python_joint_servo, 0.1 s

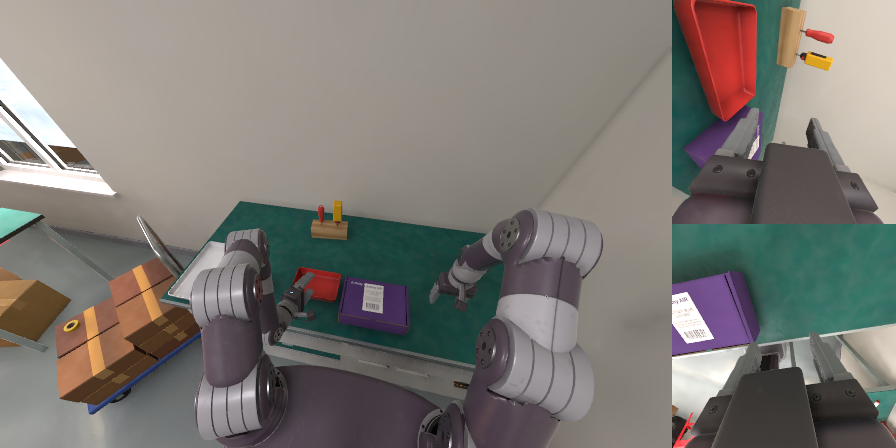R joints 11 35 12 106 0 26 -13, 441 -264 212, 1 0 -100, 2 -100 0, 71. L joints 22 48 52 108 -35 -95 79, 431 199 171, 92 -24 -30, 31 0 95, 70. Torso joints 806. Base. Head 12 44. Camera 23 17 906, 70 14 -70, 20 -98 0
right.servo_j([0.198, 0.617, 0.203, 1.854, 0.006, 0.460, -0.223])
right.gripper.move(0.071)
left.servo_j([0.377, 0.838, 0.902, 1.876, -0.606, -1.661, 1.374])
left.gripper.move(0.070)
torso.move(0.806)
base.move(0.000, 0.000, 0.000)
head.move(0.202, 0.771)

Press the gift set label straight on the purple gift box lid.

finish()
